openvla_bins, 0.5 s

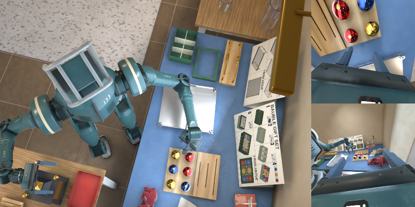R -457 329 1364, 100 7 5, -5 93 -37, 110. L 174 229 1701, -7 39 92, -76 -61 20, 60. Base. Camera 1802, 0 -32 -95

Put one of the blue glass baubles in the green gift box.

128 128 128 128 128 128 255 80 205 105 140 159 177 138 128 128 128
